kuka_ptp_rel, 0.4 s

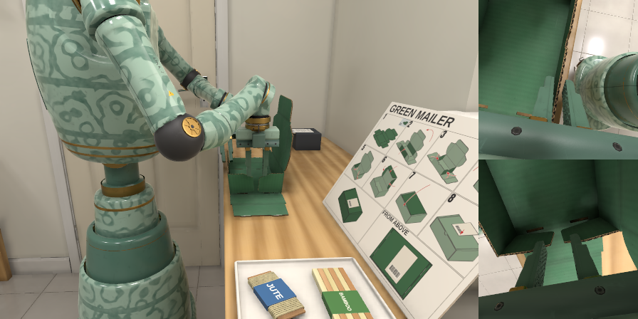R joints 27 24 -43 109 84 -135 17, 380 -149 71, 1 0 -100, 99 -14 1, 32. L joints 47 39 -84 112 73 -57 -14, 325 34 57, 0 -56 -83, -99 12 -9, 13. Torso joints 383. Base. Camera 188 -922 346, 17 94 -29, 98 -18 0

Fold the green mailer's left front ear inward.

R: GRIP(34.0)
L: PTP_REL {A1 -0.82, A2 9.58, A3 3.21, A4 5.96, A5 7.19, A6 3.23, A7 8.76}
